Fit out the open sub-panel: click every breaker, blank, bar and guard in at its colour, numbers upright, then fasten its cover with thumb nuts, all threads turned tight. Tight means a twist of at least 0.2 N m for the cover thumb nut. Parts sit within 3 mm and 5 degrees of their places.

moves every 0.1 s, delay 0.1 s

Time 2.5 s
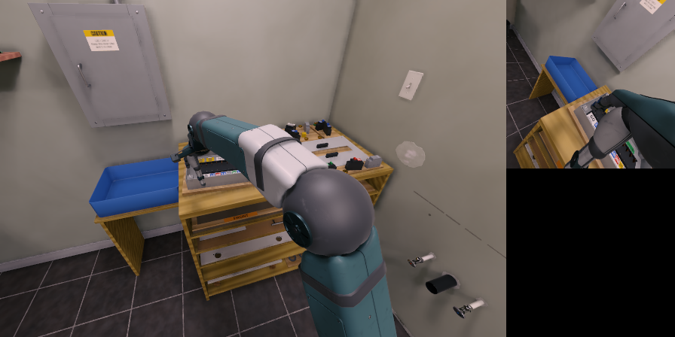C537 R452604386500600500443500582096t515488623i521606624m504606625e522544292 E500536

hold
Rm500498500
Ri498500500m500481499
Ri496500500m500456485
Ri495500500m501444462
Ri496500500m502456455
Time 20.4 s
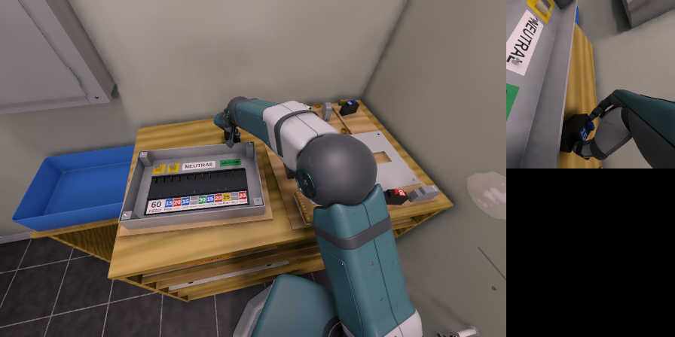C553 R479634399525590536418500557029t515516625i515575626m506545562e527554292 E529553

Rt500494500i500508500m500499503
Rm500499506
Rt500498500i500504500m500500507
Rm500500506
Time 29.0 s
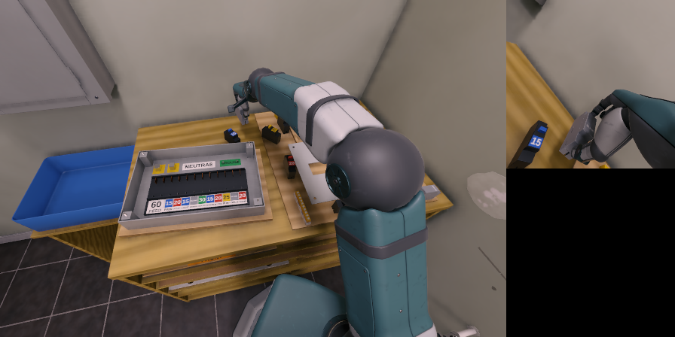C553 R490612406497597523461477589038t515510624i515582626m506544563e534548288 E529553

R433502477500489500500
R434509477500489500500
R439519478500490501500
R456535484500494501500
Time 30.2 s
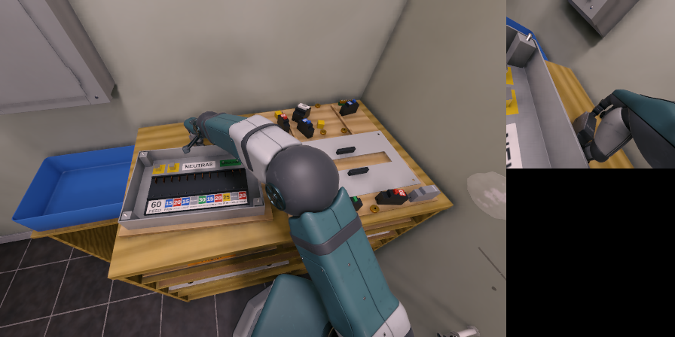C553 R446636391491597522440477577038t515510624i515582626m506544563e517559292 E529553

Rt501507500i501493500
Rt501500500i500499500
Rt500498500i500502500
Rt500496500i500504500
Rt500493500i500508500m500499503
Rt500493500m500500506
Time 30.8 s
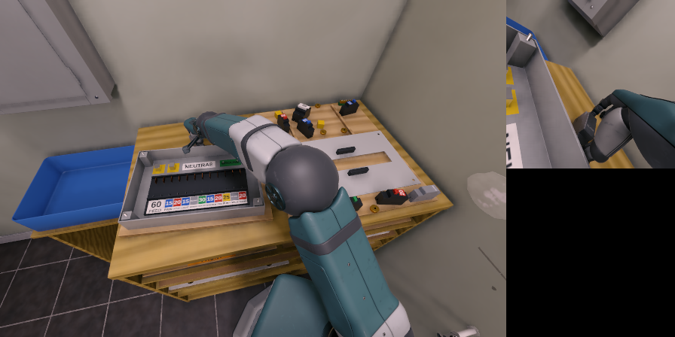C553 R446637391491597522440477577043t515507624i515586626m506544563e517559292 E529553

R501500500t500496500m500500506
Rm500500506
Rm500500505
Rm500500504
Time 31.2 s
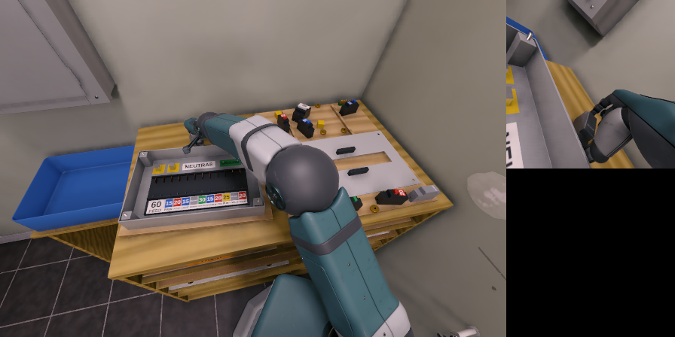C553 R446637391491597522440477577051t515502625i515591626m506544570e517559292 E529553

Rm500500503
hold
hold
R500491500
R502481501500501501500t500505500i500496500
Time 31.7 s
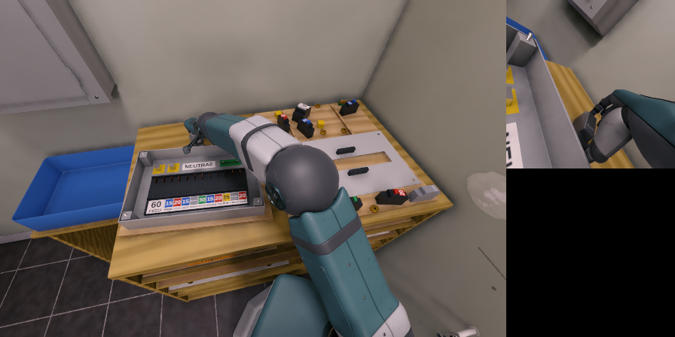C553 R446637391491597522440477577051t515502625i515591626m506544574e517559292 E529553

R516473506499505503500t500511500i500490500
R532470514497510505500t500511500i500490500
R549477522496515507500t500511500i500490500
R560486527496519509500t500510500i500489500
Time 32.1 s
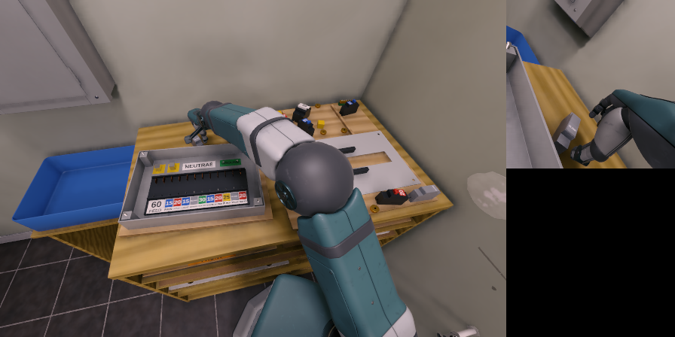C553 R450628393489597521445476580041t515508625i515585626m506544574e521555290 E529553

R566493530496521511500t500499500i500499500
R567496530496521511500t500504499i500494499m500500499
R567496529497521511500t500502500m500499500
R568496529497521511500i500495500m500500501
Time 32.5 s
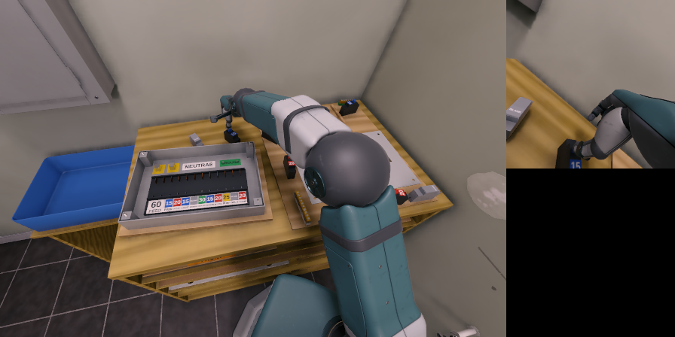C553 R478623405480596519477476594030t515515625i515577626m506544574e531552292 E529553

R568496530498521511500t500504500m500500501
R568497530498521511500t500504500i500496500m500500499
R568497529499520511500t500502500i500499500m500501500
R569497528499520511500
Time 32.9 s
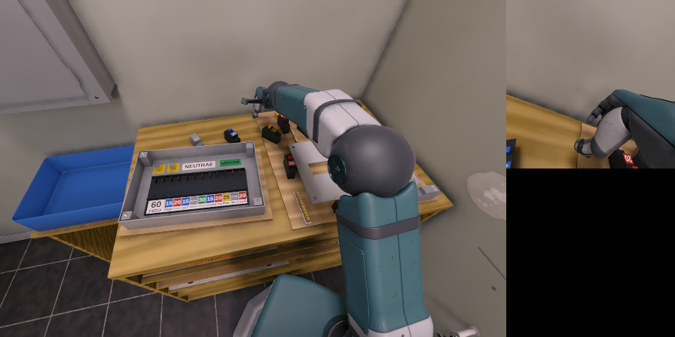C553 R505621418470593523510479597022t515521624i515572626m506543574e540553295 E529553

R568496528500520512500m500500501
R567496528501520512500i500501500
R568497528501519511500
R568497528501519511500
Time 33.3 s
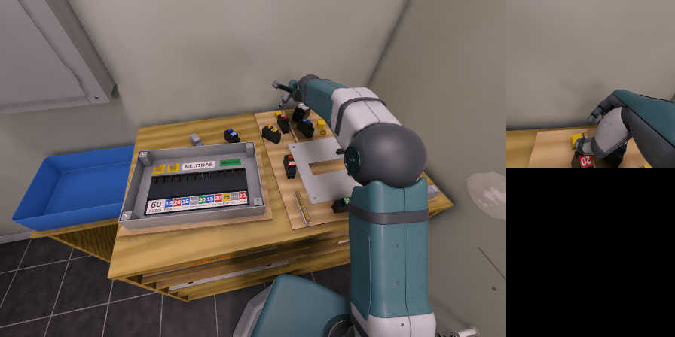C553 R532619430462587532541484590021t515521625i515572626m506544575e549557301 E529553

R567497528502518512500
R567499527502518512500
R566507526502517511500
R561518525503516510500
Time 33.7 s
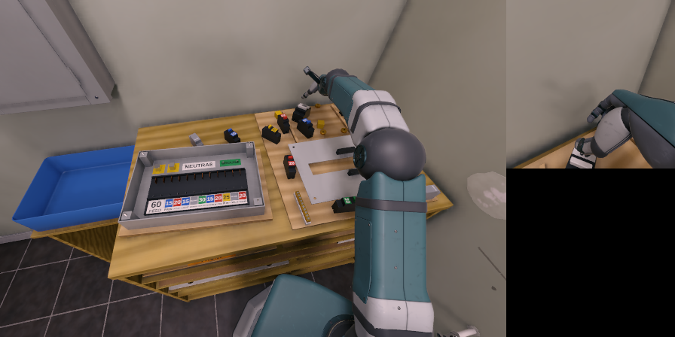C553 R559618442458580544566493575021t515521625i515572625m506543575e558567309 E529553

R547534519503512508500
R531545512502508505500
R515540506
R506528502501501501500
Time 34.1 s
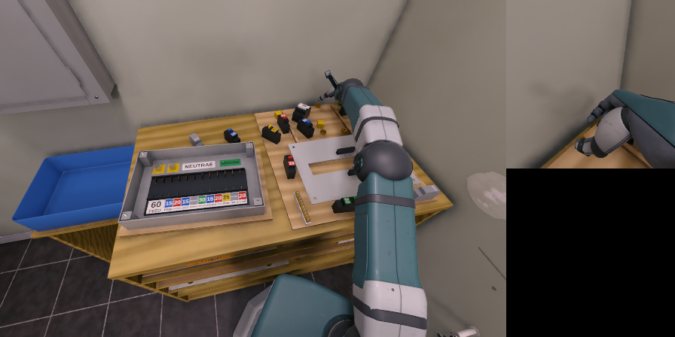C553 R579630451458573554578500562021t515521625i515572625m506543575e566582316 E529553

R502513500
hold
hold
hold
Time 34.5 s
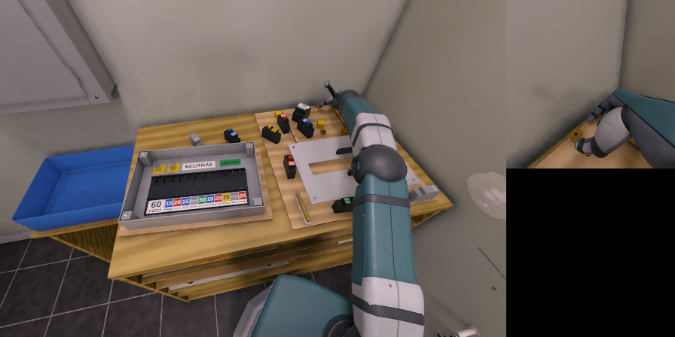C553 R581638452458572555579500561021t515521625i515572625m506543575e567586318 E529553

R497501503
R494504507500499500500
R491509510
R491512510500498500500
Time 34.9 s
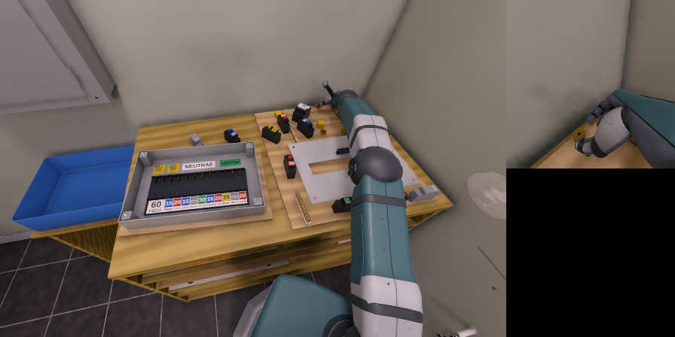C553 R579639454457572554579500562021t515521625i515572625m506543575e566588319 E529553

R494512507
R497510503
hold
R500501500
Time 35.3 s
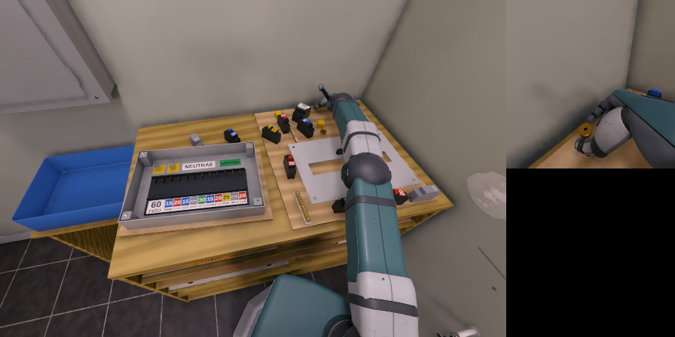C553 R577643456457573554578500563021t515521624i515572625m506543575e565596321 E529553

hold
Rt500505500i500495500
hold
Rt500505500i500495500
Rt499505500i499495500
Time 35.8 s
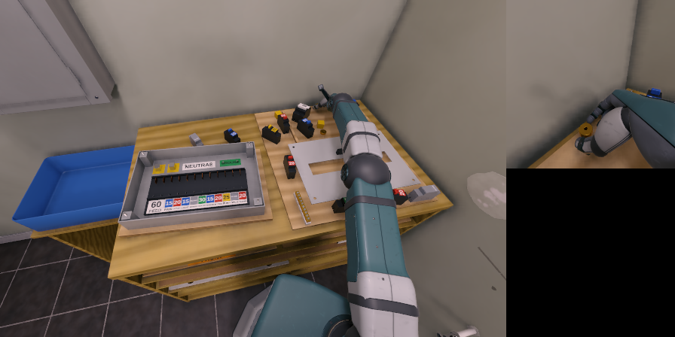C553 R577643456457572554578500563019t516523625i515570626m506543575e565596321 E529553

Rt499505500i500495500
Rt499505500i500494500
Rt499501499i500497499
Rt500507498i501492498m500500498
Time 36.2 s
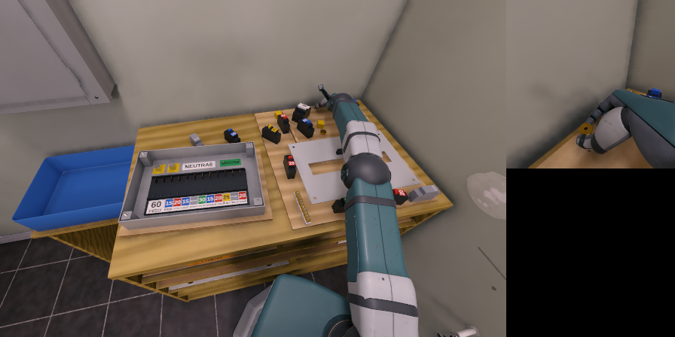C553 R577643456457572554578500563012t516527625i515566626m506543575e565596321 E529553

Rt500513496i502487496m500500497
Rt501517495i503485495
Rt500512497i501490497m500500497
Rt500507498i501495498m500500497
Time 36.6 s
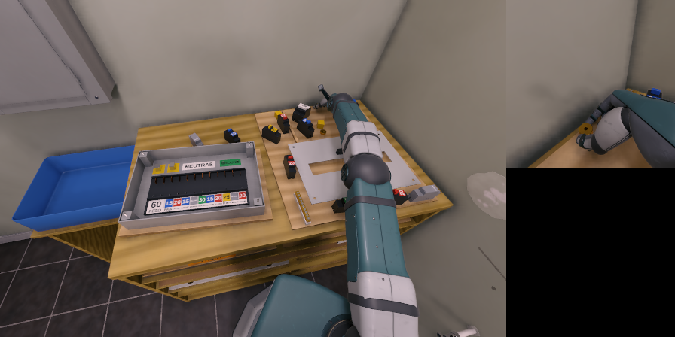C553 R577643456457573554578500563010t516528624i516563625m506543572e565596321 E529553

Rm500500497
Rm500500497
Rm500500497
R500496500
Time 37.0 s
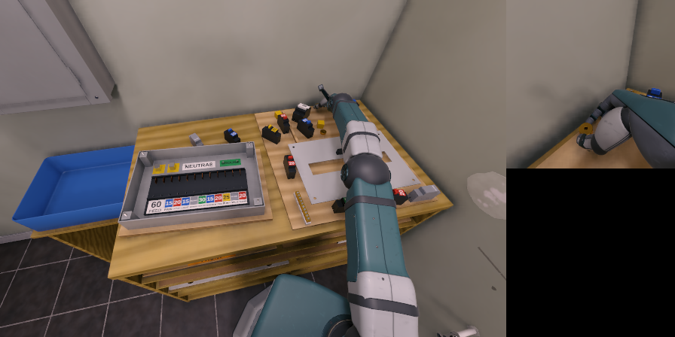C553 R577643456457573554578500563010t516528624i516564625m506544569e565596321 E529553

R500490500m500500497
R500484500
R501481499
R501484499i500493499m500501498
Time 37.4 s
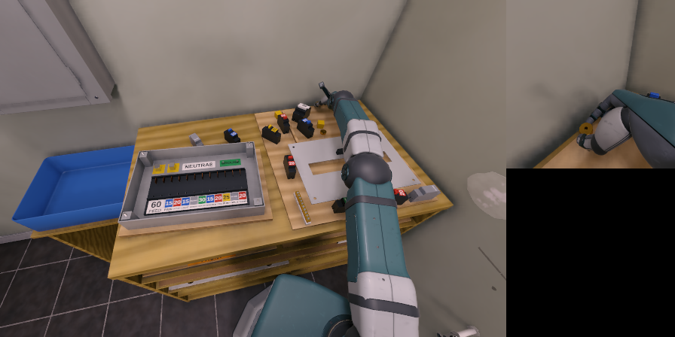C553 R577641456457573554578500563010t516529624i516564625m507544566e565595321 E529553

hold
hold
hold
R500499500
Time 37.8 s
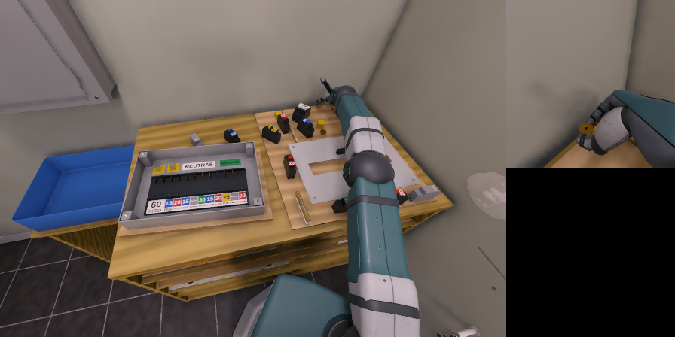C553 R577636456457573554578500563011t516529624i515565626m507545564e565593320 E529553

R499494499
R499485498
R493471493500499500500
R484459486500498500500
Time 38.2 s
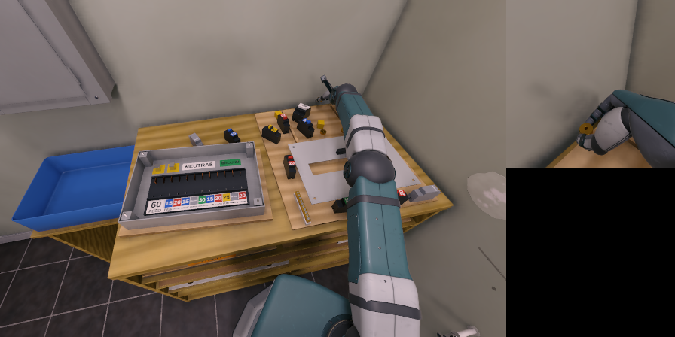C553 R577633455457572554578500563011t516529624i515565626m507545564e565592320 E529553

R468459479500496500500i501492498
R452474474500494500500
R440493472499492500500t500506499i501493498
R436507473499491500500t500508498i501491497
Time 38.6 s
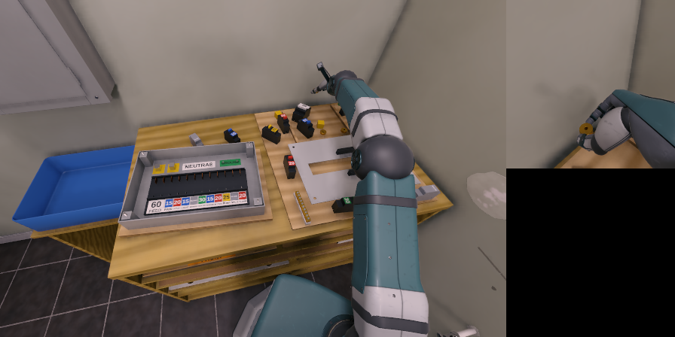C553 R564619448454572552574499567011t516529624i515564626m507545564e560572312 E529553

R435515474499491500500t501510498i502490497m500500499
R435517475500490500500t500509498i501492498
R434516475500490500500t500510498i501491498
R434516474500490500500t501512497i502490497
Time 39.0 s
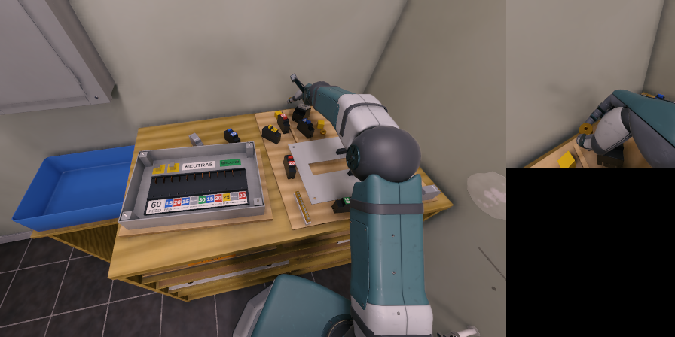C553 R537624436448573545565499576011t516528624i515563625m507545563e551561305 E529553

R434517474499490500500t501513496i502488496
R434517475499490500500t501511497i502489497
R436519476500490500500t500510498i501491498
R440522477500491500500t500508498i501493498m500501500
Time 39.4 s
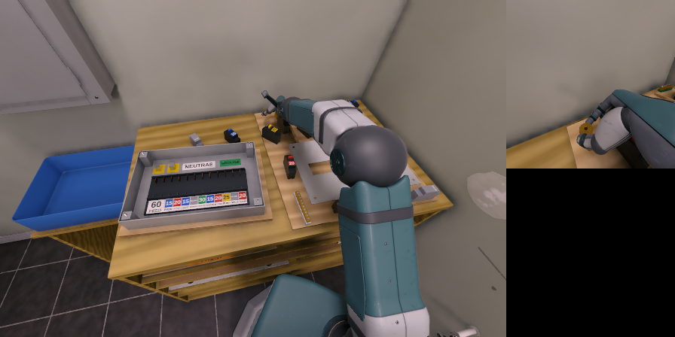C553 R510631425442573537553500585010t516529624i515564625m507545563e542558301 E529553

R455524482500493500500t500506499i501494499
R477525491
R492523497i501493498
R498517499m500500501
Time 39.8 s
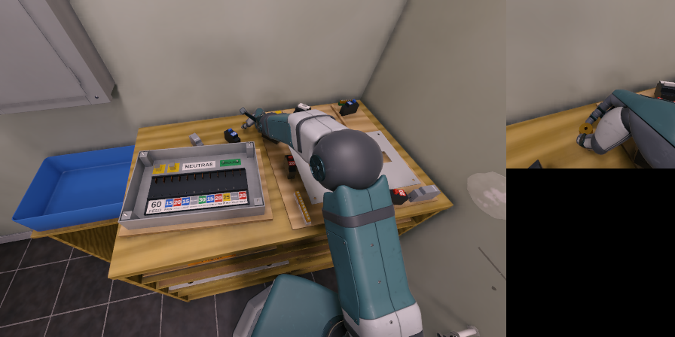C553 R492641418439573531544499590011t516529624i515564626m507545562e535560302 E529553

R499510499500500500500
R500504500i501494498
hold
hold
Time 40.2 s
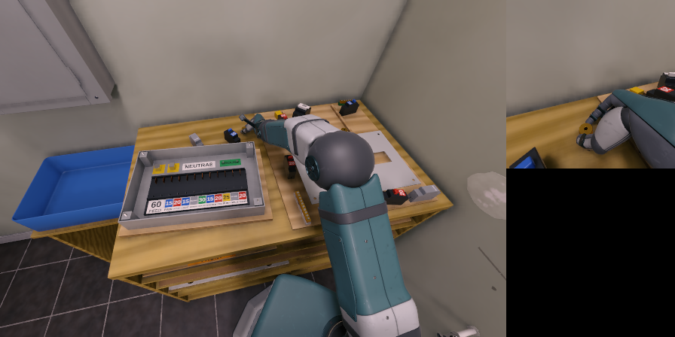C553 R492646417438573531544499590011t516528625i515564625m507545563e534562303 E529553

Rt500504499i500497499
Rt499500500i500500501
Rt500498500i500502500
Rt500495500i500504500
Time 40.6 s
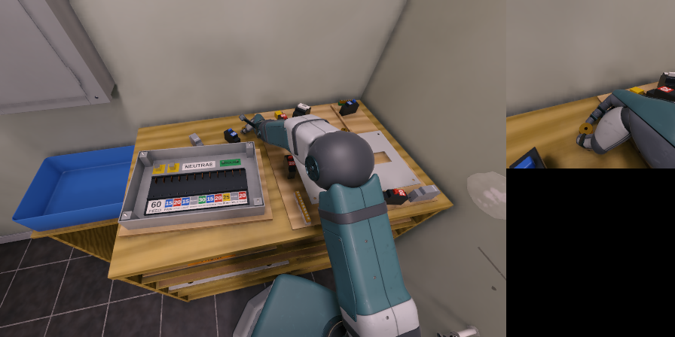C553 R492646417438573531544500590012t516528625i515565625m507545563e534562303 E529553

Rt500491500i500508500m500500502
Rt499490500i500508500m500498506
Rt499491500m500498508
Rt498494500i500503500m500499508
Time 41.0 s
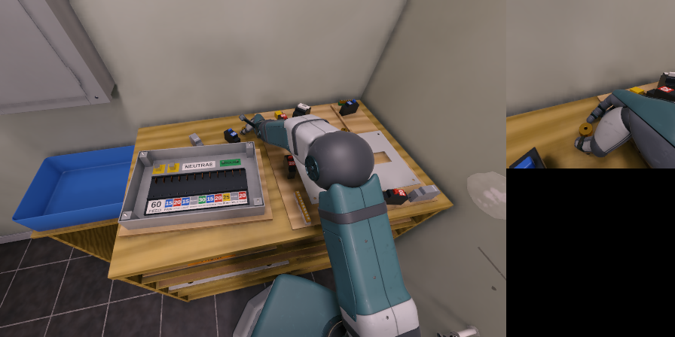C553 R492646417438573531544499590022t516521625i515572625m507545565e534562303 E529553

Ri500501500
hold
Rt498499499m500500501
Rt498500499i500499500m500500501
Rt498501500
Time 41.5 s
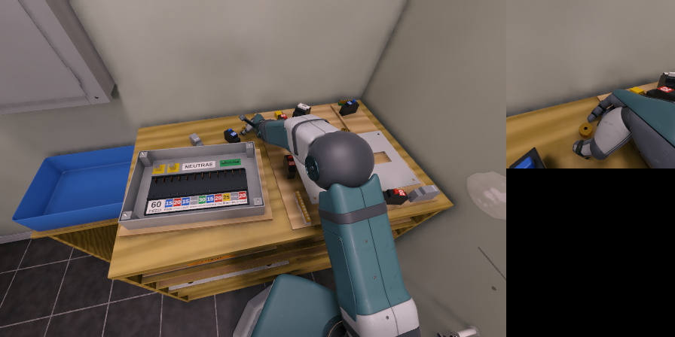C553 R492646417438573531544500590027t516517624i515574625m507544573e534562303 E529553

Rt498502500
Rt499504500i500496499
R500496500t500511499i501490498m500500497
R500489500t501517498i502484497
R502474500t501512498i501490498
R504458501500501500500t500498500i499504501m500500501
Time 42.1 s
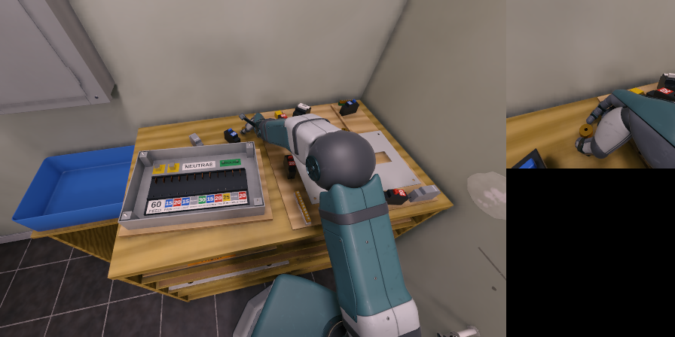C553 R492644417438573530544500590014t516526623i516565624m507544572e534561302 E529553

R514449502500502500500t499484502i498519503
R529449503500505500500t499480502i498521502m500500502
R545460505500507500500m500500502
R556477507500509500500i500507500
